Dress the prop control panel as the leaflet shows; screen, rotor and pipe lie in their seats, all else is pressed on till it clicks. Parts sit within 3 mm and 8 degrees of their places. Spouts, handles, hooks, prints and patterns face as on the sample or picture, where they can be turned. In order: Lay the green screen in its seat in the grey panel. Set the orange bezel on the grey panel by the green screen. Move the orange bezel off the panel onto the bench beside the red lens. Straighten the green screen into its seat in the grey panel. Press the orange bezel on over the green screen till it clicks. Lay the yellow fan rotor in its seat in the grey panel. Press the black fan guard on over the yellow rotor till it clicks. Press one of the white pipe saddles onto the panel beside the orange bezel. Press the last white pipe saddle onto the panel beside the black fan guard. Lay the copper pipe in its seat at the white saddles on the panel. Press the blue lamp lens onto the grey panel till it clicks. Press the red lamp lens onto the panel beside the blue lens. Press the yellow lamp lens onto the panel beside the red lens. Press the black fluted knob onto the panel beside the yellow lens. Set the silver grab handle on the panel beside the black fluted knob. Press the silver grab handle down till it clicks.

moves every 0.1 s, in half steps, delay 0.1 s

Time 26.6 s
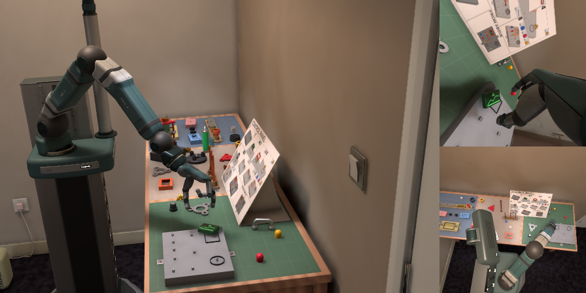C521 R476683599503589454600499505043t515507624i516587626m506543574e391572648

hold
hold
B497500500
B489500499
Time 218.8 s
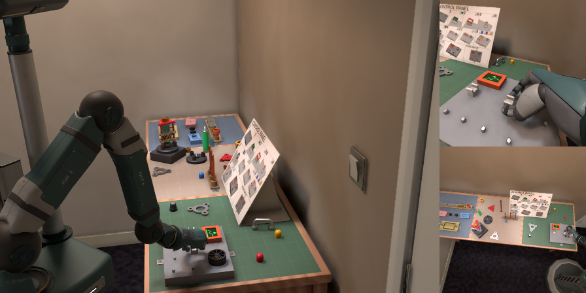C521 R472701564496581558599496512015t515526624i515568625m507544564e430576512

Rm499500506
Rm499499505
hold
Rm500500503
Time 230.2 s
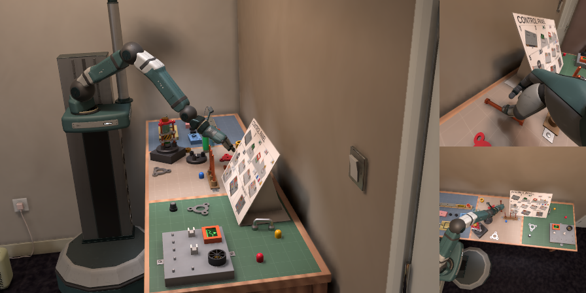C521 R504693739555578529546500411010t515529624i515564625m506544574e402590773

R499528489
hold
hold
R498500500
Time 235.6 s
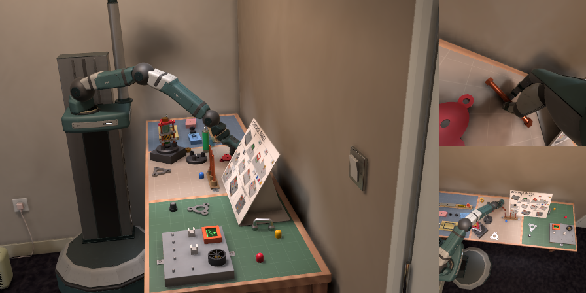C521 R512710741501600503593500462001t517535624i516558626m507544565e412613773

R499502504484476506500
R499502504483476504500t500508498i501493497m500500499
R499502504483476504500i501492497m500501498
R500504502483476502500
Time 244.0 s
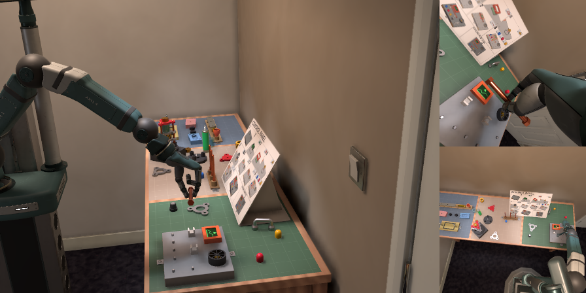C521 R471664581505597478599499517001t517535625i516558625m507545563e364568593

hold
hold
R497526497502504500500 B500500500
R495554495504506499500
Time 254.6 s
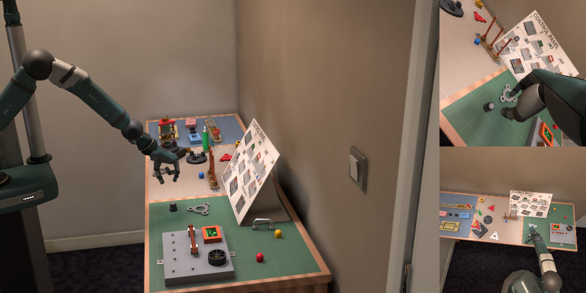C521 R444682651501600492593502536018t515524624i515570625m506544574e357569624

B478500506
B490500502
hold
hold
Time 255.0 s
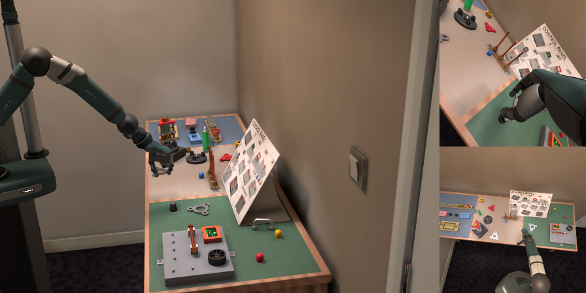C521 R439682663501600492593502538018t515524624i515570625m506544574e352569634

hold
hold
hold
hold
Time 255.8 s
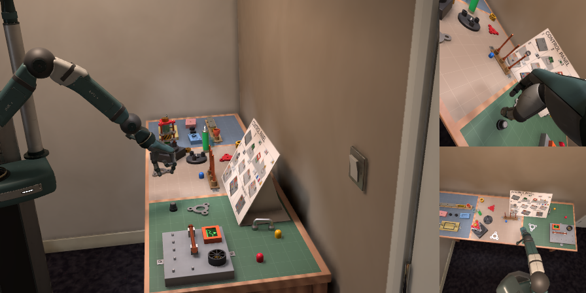C521 R443683667504599490590501544018t515524624i515570625m506544574e353570635

R550508572487468486500
R549508576485466486500
R547510577485466484500
R544510579486468482500
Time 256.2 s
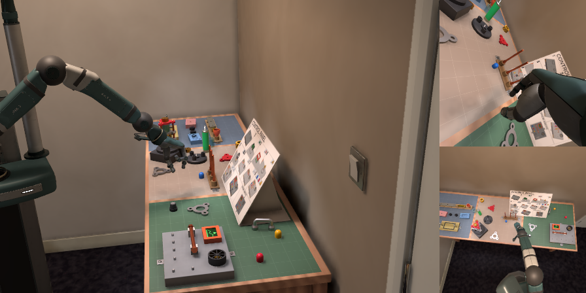C521 R453685681517597482577499564018t515524624i515570625m506544574e359578642

R541510582488468483500
R541510584486468482500
R538512588486468482500
R536512587486468482500
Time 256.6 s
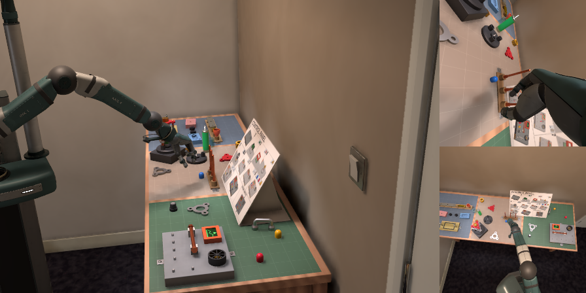C521 R463687697533592478560498580018t515524624i515570625m506544574e364588650

R534514587486470482500
R531520584488472483500
R520534561491480485500
R510542533
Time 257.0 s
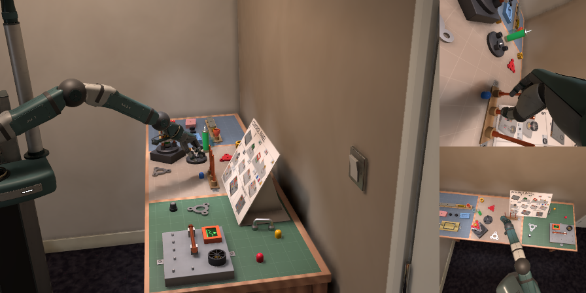C521 R470690715547585478542500591018t515524624i515570625m506544574e368601658

R503530511499496496500
hold
R498500501500500500500
hold
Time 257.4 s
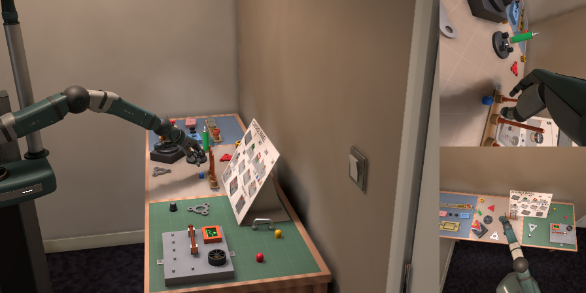C521 R471695717550584478539500592018t515524624i515570625m506544574e369608660

hold
hold
hold
R499522498
R499542496
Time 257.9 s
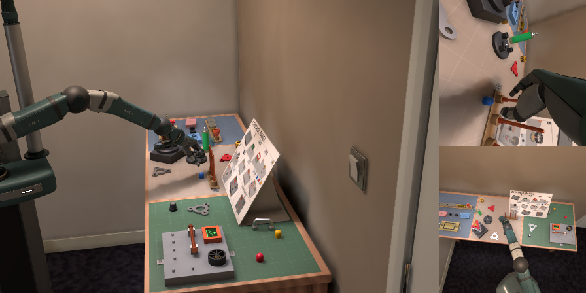C521 R471695717550584478539500592018t515524624i515570625m506544574e369608660

R501552494
R501546496
R500542498
R500534500
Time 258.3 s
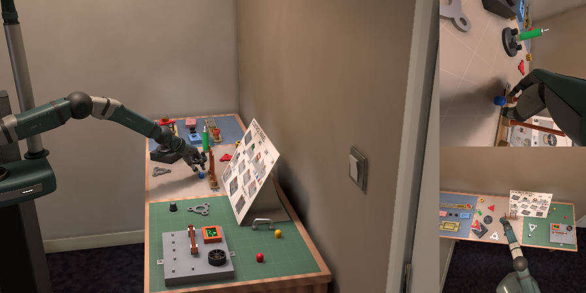C521 R471706716550584478540500592018t515524624i515570625m506544574e371614661

R500518500
R498506500
hold
hold
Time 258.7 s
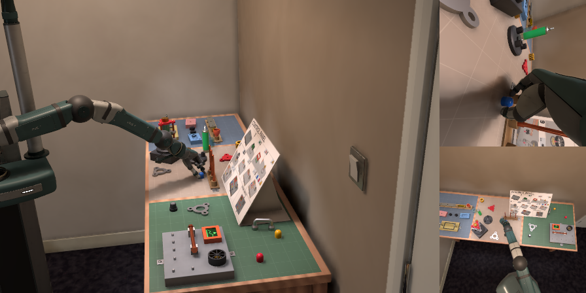C521 R471709716550584478540500592018t515524624i515570625m506544574e371617661

Rt500505500i500496500
hold
Rt500505500
Rt500504500i500496500
Rt500504500i500496500
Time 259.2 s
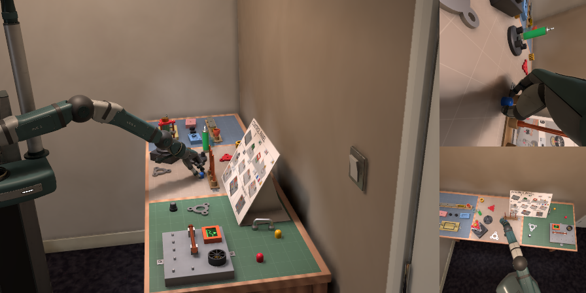C521 R471709716550584478540500592012t515528624i516567625m506544574e371617661

Rt500504500i500496500
Rt500501500i500499500
Rt500506498i500494498m500500498
Rt501510497i502489497m500500497
Rt501512496i502488496m500500497
Rt501513496i502488496m500500497
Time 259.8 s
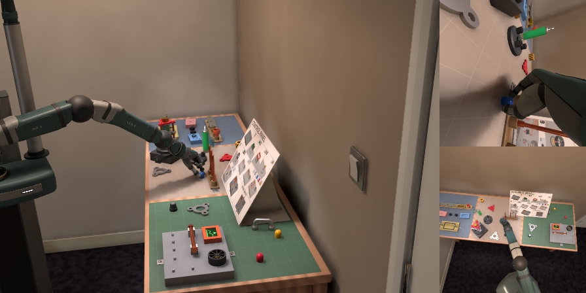C521 R471709716550584478540500592007t515531624i515564625m507544573e371617661

Rm500500497
Rm500500497
Rm500500497
hold
R500496500t501515495i502485495m500500497
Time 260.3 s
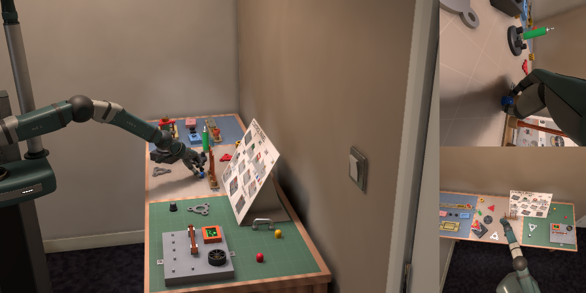C521 R471709716550584478540500592007t515532624i516563625m507544568e371617661

R500474500t503525490i504475490m500500497
R499448498t503531486i505470486m500500497
R494424482500502500500m500501498
R486416464500504500500i505469486m500501498
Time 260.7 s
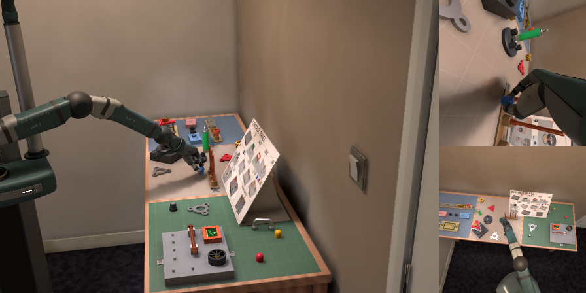C521 R471702716550584478540500592005t515533624i516563625m507544564e371613661

R475436436500508500500t504530487
R464464413500510500500
R457486399500512500500
R454492396500512502500
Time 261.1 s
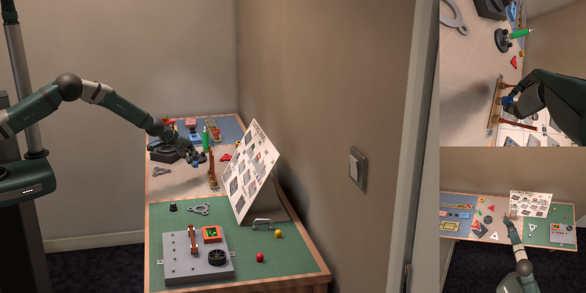C521 R465691702549584476544499590006t515533624i517563625m507545563e366596655

R449496399500512502500
R446496400500512502500
R444496400500512502500
R442496403500512500500
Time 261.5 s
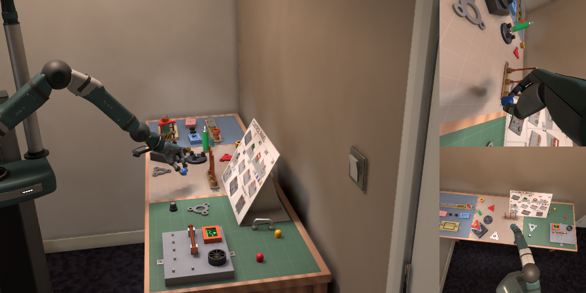C521 R454690682547584473552499586006t515533624i517563625m507545563e361583646

R437496404500512500500
R434496408500512502500
R432496409500512502500
R431496411500512502500
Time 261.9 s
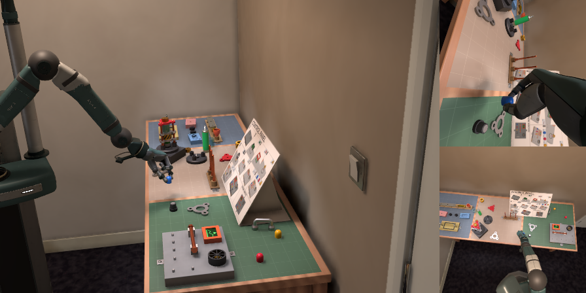C521 R441689663544584469559499581006t515533624i517563625m507545563e355573638

R434496408500514502500
R443494404500516500500
R464492394500520500500t506530487
R488492390500522502500
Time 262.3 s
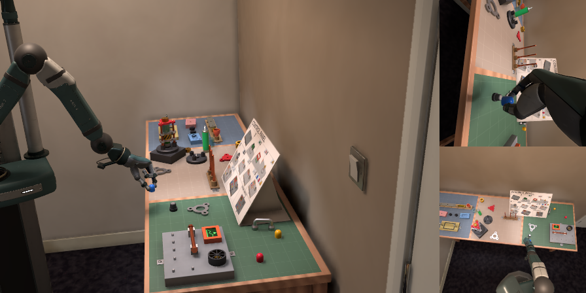C521 R428688644541584465567499574006t515533624i517563625m507545563e349566631

R521492390500524502500
R544494396500524500500
R558494399500522500500
R564494400500520500500
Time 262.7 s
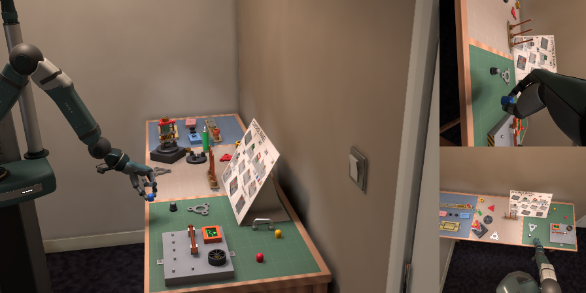C521 R433687623534585459578499562006t516533624i516563625m507545563e348565623

R562492400500520500500
R558494399500520500500
R552498399500518500500
R544504404498516500500
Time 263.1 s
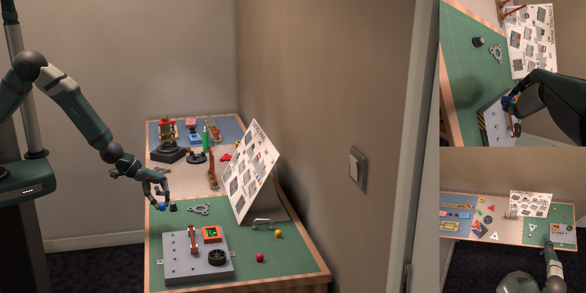C521 R445685603527585455586499550006t516533624i516563625m507545563e354568615

R529520431499512498500
R513536464
R503530488500502500500
hold
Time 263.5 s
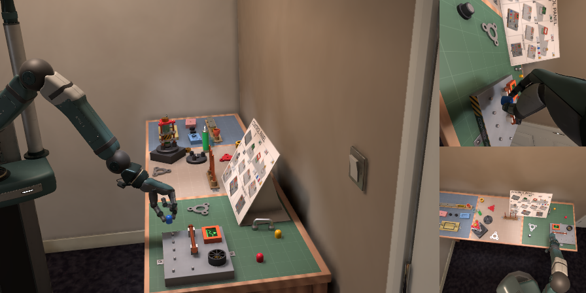C521 R451690592524585452590499544006t516533624i516563625m507545563e359574610

hold
hold
hold
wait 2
R506518499
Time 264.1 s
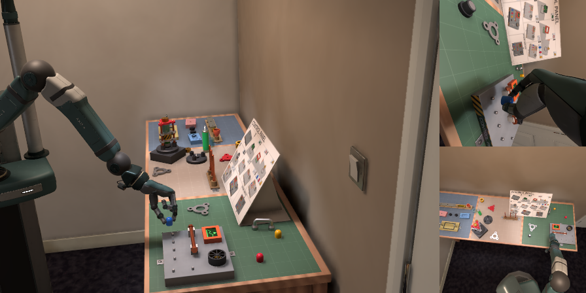C521 R451691592524585452590499544006t516533624i516563625m507545563e360575609

R511536499
R511542499
R506534499
R500530500
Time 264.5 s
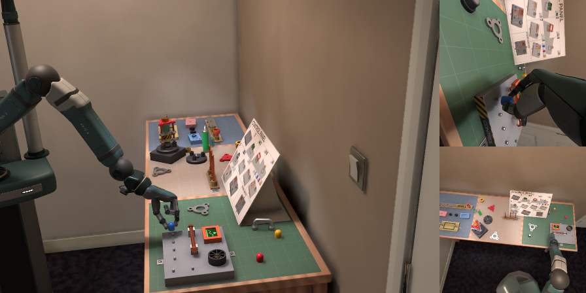C521 R452697591524585453590500544006t516533624i516563625m507545563e364579609

R498526501
R500516500
R500506500
hold
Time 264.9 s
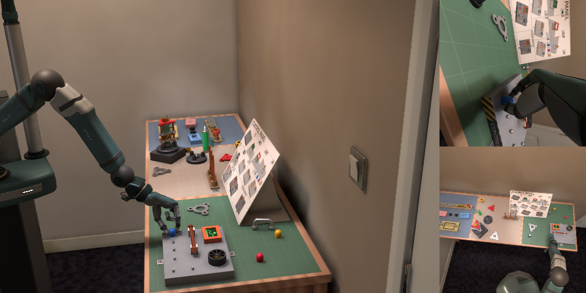C521 R452701591524585453590499544006t517533624i516563625m507545563e366582608

hold
R500512500
R500522500
R500532500
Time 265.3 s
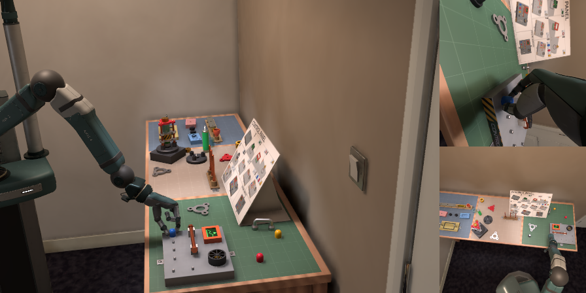C521 R452702591525584452590499544006t516533624i516563625m507545563e367583608

R500540498t503531486i505470486
R500538498501502502500
R500538498
R500536498501500504500
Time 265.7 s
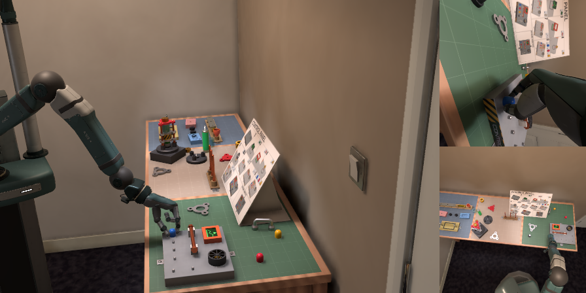C521 R452703592526584453590497544006t513533623i515562625m507545563e368584608

hold
R500534498
R501524496
R501512496
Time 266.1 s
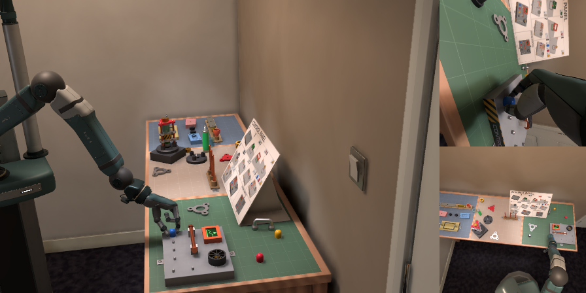C521 R452703592526584453590497544006t512533623i515562625m507545563e367584608

R501502496
R501494496
R500494498
hold
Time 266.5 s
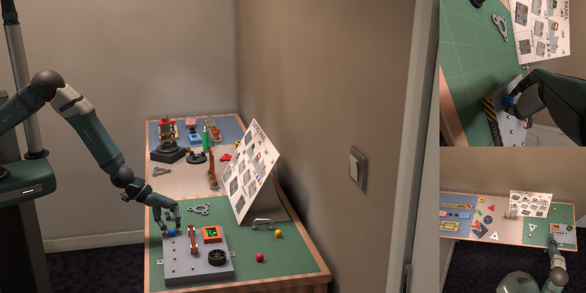C521 R452702592524585453590499544006t514532624i516562625m507545563e366583608

hold
Rt501517495i502484495
Rt499500500i500499500
Rt500498500i500502500
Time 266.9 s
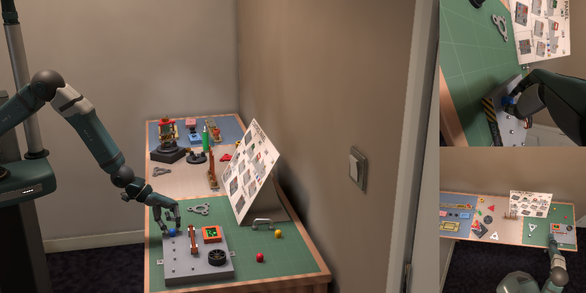C521 R452702592524585453590499544007t515532624i516563625m507545563e366582608

Rt500496500i500504500
Rt500493500i500506500m500500502
Rt500493500i500507500m500499506
Rt501496500i500503500
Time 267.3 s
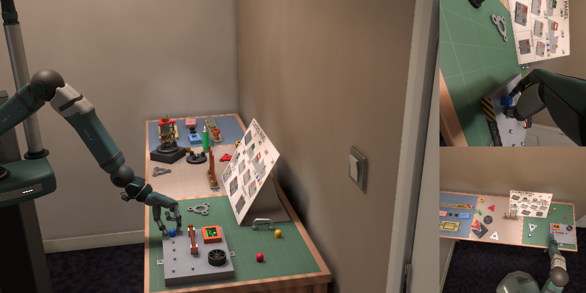C521 R452701591524585453590499544015t514526624i516568625m507545564e366582608

Rm500500506
Rm499500506
hold
Rm500500502
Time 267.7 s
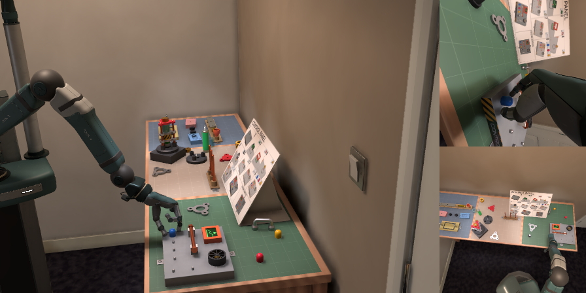C521 R452701591524585453590499544018t515524624i516570625m506544572e366582608

Rm500500502
Rm500500501
hold
R500494500
R500472500
R503446497
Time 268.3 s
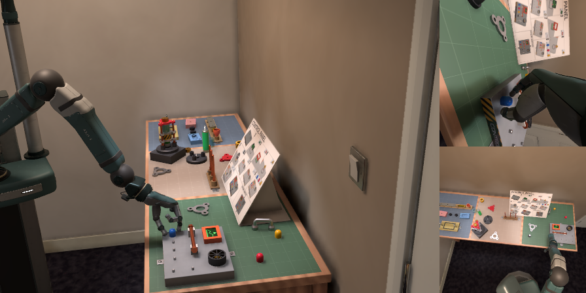C521 R452701592524585453590499544018t515524624i516570625m506544574e366582608

R517422488502502500500
R534414478503506503500
R546434470505508503500
R545464470503506503500
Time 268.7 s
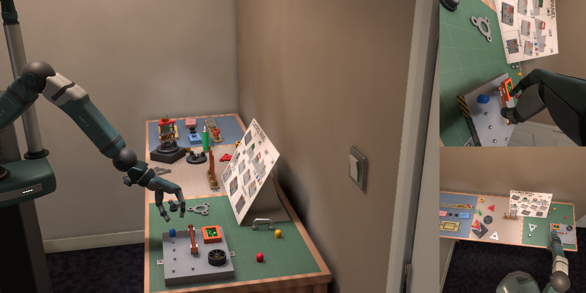C521 R457685589522586453591499541018t515524624i516570625m506544574e361576609

R530488481501504502500
R512496493
hold
hold
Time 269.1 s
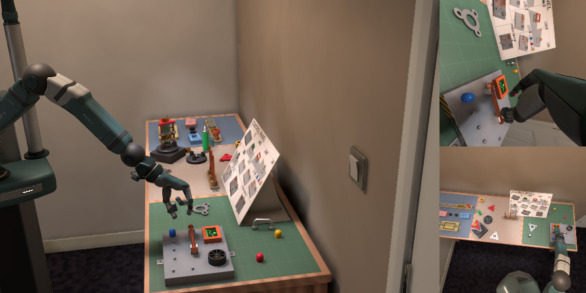C521 R462683585519587454592500539018t515524624i516570625m506544574e362577607

B501500500
B507500504
B519500510
B534501518
